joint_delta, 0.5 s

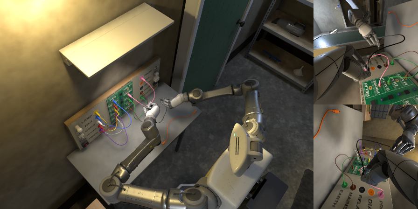R joints 40 71 -64 109 -37 -1 40, 646 -205 183, 87 11 -48, -9 99 8, 0, tips 17 40 134, 17 62 136, 7 49 67, -11 46 60. L joints 61 45 -67 123 16 -45 -5, 643 -35 295, 86 -14 -49, 12 99 -7, 0, tips 17 -39 134, 17 -61 136, 7 -49 67, -11 -47 60. Torso joints 808. Base. Camera 113 529 1492, 35 -43 -83, -72 -69 6

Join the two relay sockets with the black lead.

R636427418326539574492500t503521492i504479491m500499500r500499500 L593472457326630609413500t504479492i503520492m500500501r500501500 B500500500
